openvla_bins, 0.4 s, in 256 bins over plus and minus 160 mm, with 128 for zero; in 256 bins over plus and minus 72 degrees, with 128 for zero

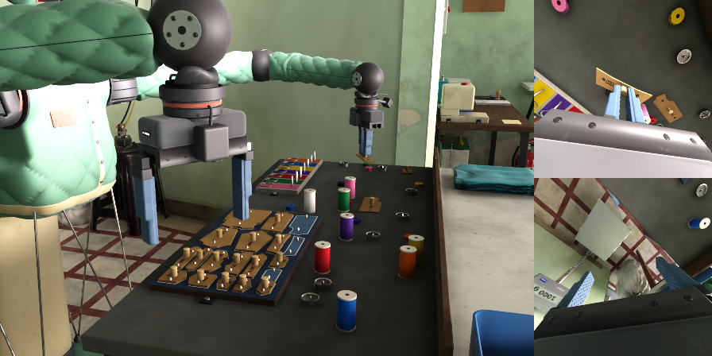R -79 47 613, 1 96 27, 78 -17 60, 110. L 285 -80 1565, 1 96 27, 37 24 -90, 11. Camera 1250, -1 -96 -27

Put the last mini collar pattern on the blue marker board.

128 128 128 128 128 128 254 90 149 52 127 72 112 1
